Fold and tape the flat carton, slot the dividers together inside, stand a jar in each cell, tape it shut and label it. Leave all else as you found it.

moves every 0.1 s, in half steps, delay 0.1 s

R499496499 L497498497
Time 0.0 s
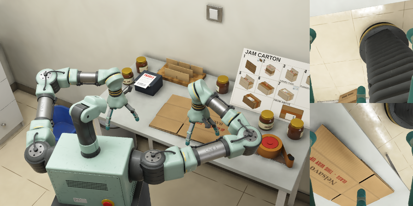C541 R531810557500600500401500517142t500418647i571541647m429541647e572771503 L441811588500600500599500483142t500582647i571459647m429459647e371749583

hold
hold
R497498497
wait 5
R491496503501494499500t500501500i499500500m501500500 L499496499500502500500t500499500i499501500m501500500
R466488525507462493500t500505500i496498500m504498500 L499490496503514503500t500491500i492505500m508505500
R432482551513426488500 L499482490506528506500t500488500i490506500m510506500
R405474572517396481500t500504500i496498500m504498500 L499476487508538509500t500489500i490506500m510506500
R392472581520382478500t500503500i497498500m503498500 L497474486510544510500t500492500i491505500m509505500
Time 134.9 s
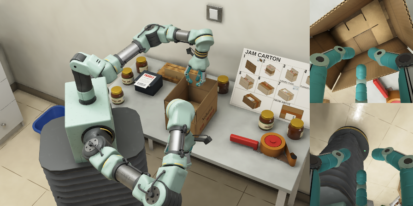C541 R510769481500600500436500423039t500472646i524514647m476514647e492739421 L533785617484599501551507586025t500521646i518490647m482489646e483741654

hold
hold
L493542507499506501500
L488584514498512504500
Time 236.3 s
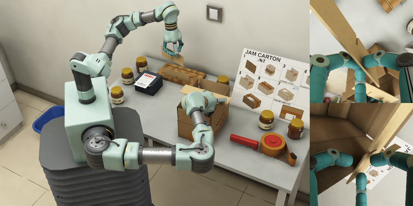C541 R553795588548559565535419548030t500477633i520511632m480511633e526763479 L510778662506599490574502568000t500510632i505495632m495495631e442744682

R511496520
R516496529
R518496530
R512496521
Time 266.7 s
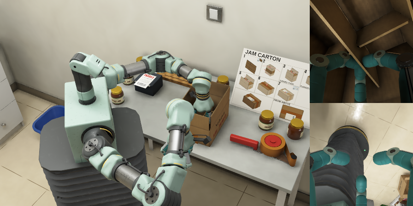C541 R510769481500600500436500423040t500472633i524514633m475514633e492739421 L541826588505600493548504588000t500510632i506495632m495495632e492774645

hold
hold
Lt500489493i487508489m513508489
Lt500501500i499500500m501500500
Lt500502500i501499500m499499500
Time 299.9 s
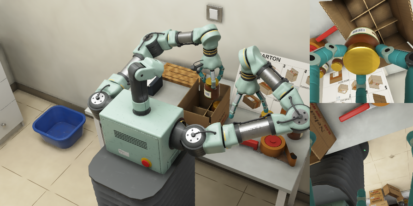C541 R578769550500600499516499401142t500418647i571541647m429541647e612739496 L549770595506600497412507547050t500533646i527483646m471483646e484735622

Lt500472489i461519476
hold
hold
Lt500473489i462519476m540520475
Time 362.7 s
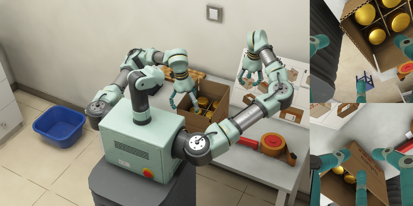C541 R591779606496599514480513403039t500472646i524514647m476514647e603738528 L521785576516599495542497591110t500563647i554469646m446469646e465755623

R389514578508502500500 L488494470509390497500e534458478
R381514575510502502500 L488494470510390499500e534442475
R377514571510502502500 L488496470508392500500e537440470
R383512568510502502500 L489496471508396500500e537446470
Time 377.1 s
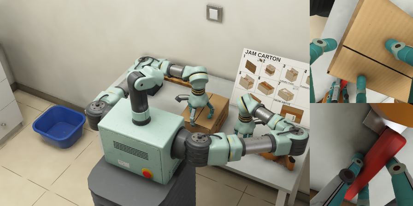C541 R584837564503600499455501411039t500496652i524530656m469525657e615772502 L533810581499600499448500586084t500550646i544475647m457475646e475763619

Rt500520488i438449437m570454428
R496518490t500512486i453454383m552463375
Rt500510483i496477371m517480366
Rt500514483i507490378m512496372
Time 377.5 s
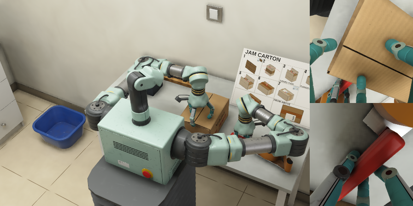C541 R584838562503600499455500411009t500486654i493510643m490502649e615773501 L533810581500600500448500586084t500550646i544475647m457475646e475763619

Rt500516486i513495389m503515384
Rt500508491i528510409m474525420
Rt500504495i534519431m459528449
Rt500502498i539522433m455529449
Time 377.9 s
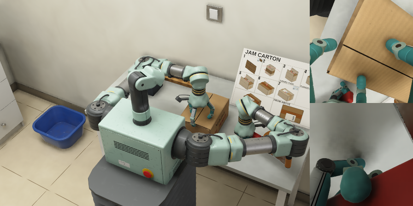C541 R584841562504600498455500411029t500499638i474486589m531479569e614774502 L533811581499600499448500585084t500551646i544475647m458475646e475763619

Ri543525433m452529448
Rt500499501m449530448
R497488500i542526433m451530448
R497450500m452528448
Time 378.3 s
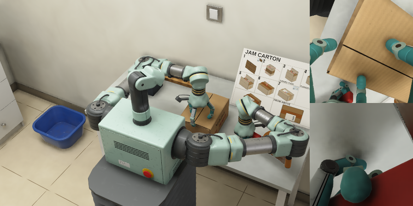C541 R584840562503600498455500411028t500500636i474487589m531479569e615773501 L533811581499600499448500586084t500550646i544475647m458475646e475763619

R497404503i541527433m451528448
R490370510500496503500i541526432m449529450
R477358522501490510500i540527432m451528449
R455368543502480526500m451527449
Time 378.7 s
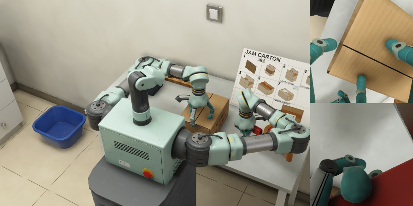C541 R584827563502600499456500410029t500499637i475486589m531479569e615768502 L533811581499600499448500586084t500550646i544475647m458475646e475763619

R436380564505472540500m451526450
R421392579509466550500i539528432m449527451
R413400589514464555500m450527450
R412402593520466556500m451525450
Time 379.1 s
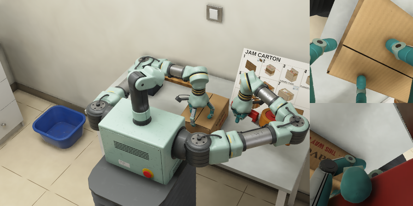C541 R574809572481598502469496405029t500499637i475486589m531479569e614762507 L533811582499600499448500586084t500550646i544475647m458475646e475763619

R412404596526470556500i539529432m450524450
R416402597531476556500t500501500i538529432m448525451
R420400599534480556500m449525451
R426398599537484556500i538530432m450523450
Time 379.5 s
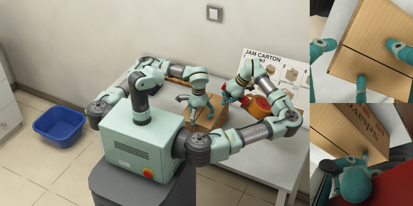C541 R560795588450586509486502401028t500500637i475486589m531479569e611763518 L533811582499600499448500586084t500550646i544475647m458475646e475763619

R431396599540486553500m449522451
R440394602543490553500t500500499m447524452
R448392602546496553500m448524451
R457392605546500553500m449522451
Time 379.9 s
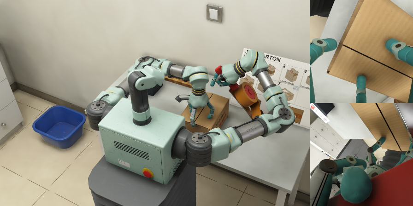C541 R549778604426564520490520402028t500500636i475486589m531479569e607768528 L533811582499600499448500586084t500550646i544475647m458475646e475763619

R468390605548506553500t500499501i537531433
R481392610550512555500m447524452
R493396612551518556500m448524451
R508412615551524556500m449522451
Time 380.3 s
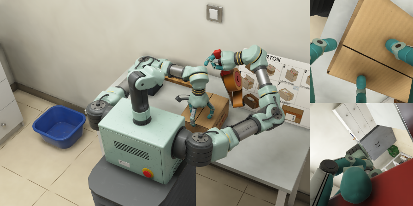C541 R544761621412532535479539411029t500499637i475486589m531479569e600774537 L533811582499600499448500586084t500550646i544475647m458475646e475763619

R515436613547528555500t500500499i537532433
R508486609522524546500m447524452
R495528599499516534500m448524451
R487540570485508520500m449522451
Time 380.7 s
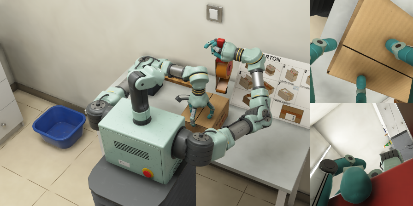C541 R546752639413497549456547424029t500499636i475486589m531479569e591783546 L533811582499600499448500586084t500550646i544475647m458475646e475763619

R488528539489504508500
Ri536533433m447524452
Rt500501500m448524451
Rm449522451
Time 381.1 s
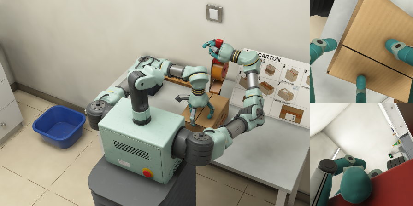C541 R544757646414494551451539422029t500499636i475486589m531479569e586786551 L533811582499600499448500586084t500550646i544475647m458475646e475763619

Rt500501499
Rm447524452
R496496498500500494500t500501499m448524451
R499514501497498497500t500501499m449522451
R501544507492494500500t500499501 L497510503
R505564514483492508500m447524452 L497512503
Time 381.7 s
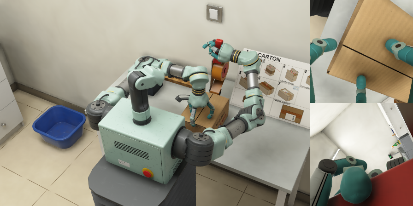C541 R544757646414495551451540422029t500501635i475486589m531479569e586786551 L533811582499600499448500586084t500550646i544475647m458475646e475763619

R505558517473492512500m448524451 L497514503
R505538514471496514500m449522451 L497516503
Rt500500501
Rm447524452
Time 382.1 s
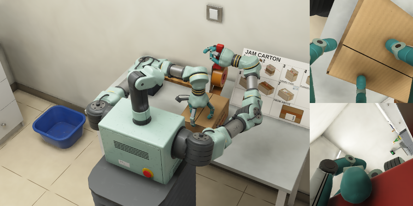C541 R546766649413495549452528417028t500500636i475486589m531479569e583787553 L533811582499600499448500586083t500550646i544475647m458475646e475763619

Rm448524451
Rm449522451
hold
Rm447524452
R496488498m448524451
R496474498m449522451
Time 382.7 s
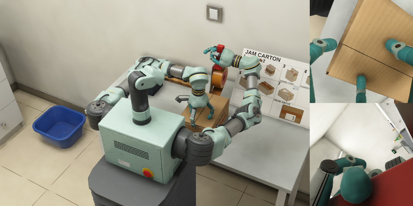C541 R546767649413495548452526416028t500500637i475486589m531479569e583786553 L533811582500600500448500586083t500550646i544475647m458475646e475764619

R496460498490502501500
R496450498m447524452
R496446496492502500500m448524451
R494442494496502498500m449522451
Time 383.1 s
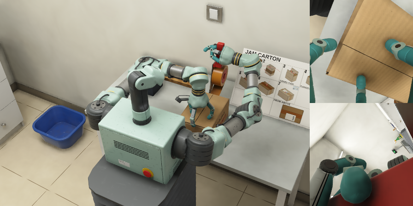C541 R546763650413495549452525416028t500500637i475486589m531479569e583784554 L533811582500600499448500585083t500550646i544475647m458475646e475764619

R495440491500502497500
R490438487504502496500m447524452
R488440481507502493500m448524451
R485442476510502493500m449522451
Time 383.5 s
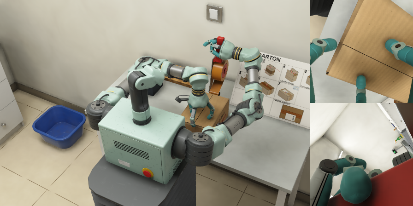C541 R546755649413496549452527417028t500500637i475486589m531479569e584780554 L533811582500600500448500586083t500550646i544475647m458475646e475764619

R481450466511500492500
R474466453511500492500t500501499m447524452
R470482446511500492500m448524451
R469496444511500492500m449522451
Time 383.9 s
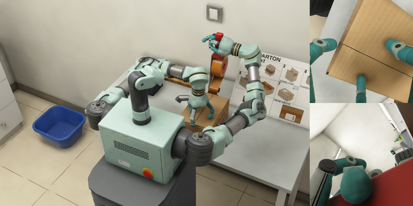C541 R543748644413496549453534419028t500500637i475486589m531479569e587779552 L533811582500600500448500586083t500550646i544475647m458475646e475764619

R468508453511500492500t500499501e508544476
R474522464510500493500t500499500m447524452e502544482
R475528471510500493500m448524451e500540483
R477526470510500493500m449522451
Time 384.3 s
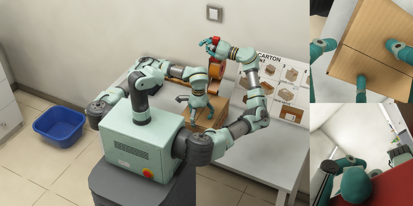C541 R539748637413495549453540421028t500500636i475486589m531479569e589786547 L533811582500600500448500586083t500550646i544475647m458475646e475764619

R474516461511498492500
R471512453511498492500m447524452 Lt500502500i502499500m495498501
R473512457510498493500m449524451 Lm494498501
Rm449522451
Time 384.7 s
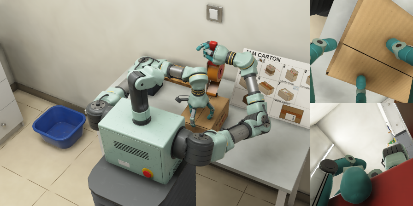C541 R535751632413496548455547424028t500500636i475486589m531479569e591790544 L533812582500600499448501586085t500552646i544475647m458475646e475764619

R490510487t500500501 Lm493497501
R496510496499500501500m447524452 Lt500501501
Rt500501500m449524451 Lm492496501
Rt500500499m449522451
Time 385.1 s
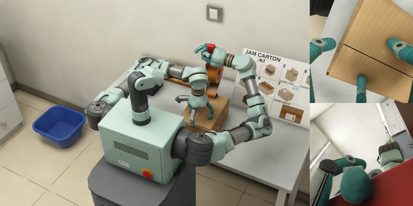C541 R533751628412497548457551425028t500500636i475486589m531479569e592792542 L533812582500600499448501586087t500552646i546474647m458475646e475764619

Lt500502500m491496501
Rt500500499m447524452 L490488507t500504500i502499500m490495501
Rt500501499m449524451 L478452518t500505500m489495501
Rt500502498m449522451 L460428539t500502500
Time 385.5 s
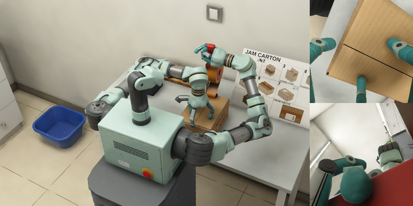C541 R533751628412497548457551426028t500500635i475486589m531479569e592792541 L533811582500600499448501586090t500554647i546474647m454473646e475764619

Rt500499501 L438422565m501500500
Rm447524452 L419438586t500499500m505502500
R497510500497498500500m449524451 L409452601m506503500
R497512500m449522451 L404462608
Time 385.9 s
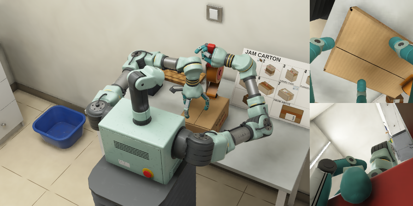C541 R534751628412496548457551425028t500500635i475486589m531479569e592792541 L525801590499600499448500585097t500556647i547473647m448470647e465756623

L404464611
Rm447524452 L404466611
Rm449524451 L404464611
Rm449522451 L420470593
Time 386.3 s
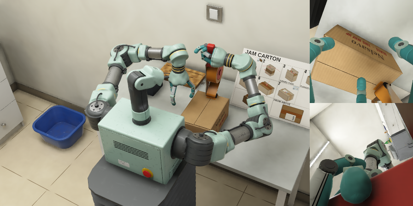C541 R533751628412497547458551425029t500499636i475486589m531479569e592791542 L511796607499600498448501585094t500555647i547473647m452472647e446751629

L445480561
Rm447524452
Rm449524451
Rm449522451
